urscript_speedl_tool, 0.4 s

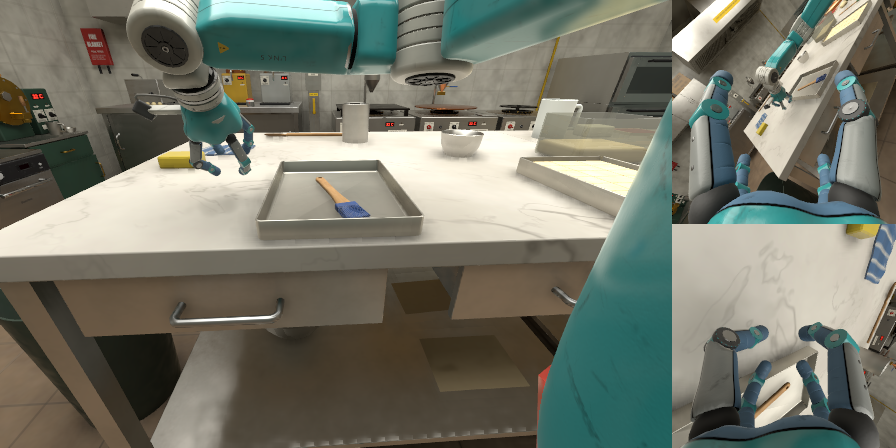R -184 120 488, -4 80 60, 67 -43 61, 48, tips 0 -31 123, 30 0 124, 0 30 123, -31 0 123. L -329 -41 29, 55 7 83, 83 2 -56, 126, tips 0 73 123, 73 0 123, 0 -73 123, -73 0 123. Camera 186, 0 45 89, 100 0 0

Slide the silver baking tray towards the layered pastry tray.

speedl(in_tool([-0.120, 0.097, -0.028, 0.00, 0.00, 0.00]), a=5) # right
rq_move(159) # right
set_thumb([0.000, 0.003, -0.002]) # right
set_index([0.000, 0.000, 0.000]) # right
set_middle([0.000, 0.000, 0.000]) # right
set_ring([0.003, 0.000, 0.000]) # right
speedl(in_tool([0.000, 0.000, 0.000, 0.00, 0.00, 0.00]), a=5) # left
rq_move(0) # left
set_thumb([0.000, 0.000, 0.000]) # left
set_index([0.000, 0.000, 0.000]) # left
set_middle([0.000, 0.000, 0.000]) # left
set_ring([0.000, 0.000, 0.000]) # left
